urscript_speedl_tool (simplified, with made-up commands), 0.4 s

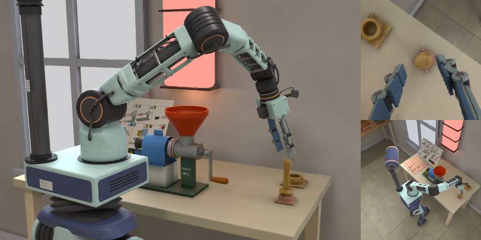R 342 386 1438, 31 94 12, 37 0 -93, 54. Base. Camera 573, 0 20 98, 100 1 0

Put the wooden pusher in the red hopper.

speedl(in_tool([0.000, 0.002, 0.016, 0.00, 0.00, 0.00]), a=5)
rq_move(155)
set_base([0.000, 0.000, 0.000])
